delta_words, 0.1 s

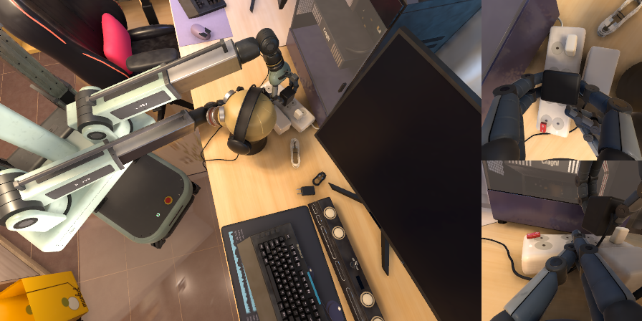R 108 846 594, 94 0 33, 33 -20 -92, 0, tips 0 22 143, 12 24 158, -12 15 156. L 179 787 549, 40 90 -16, -68 18 -71, 43, tips 0 32 145, 12 -29 146, -12 -29 146. Camera 899, 0 94 33, 100 0 0

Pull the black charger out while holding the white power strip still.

R left 2 down 3 away 4 tipaway 1t500511493i500490499m500458481 L right 1 up 7 away 3 tipaway 0 close 15t500454477i500539482m500540481
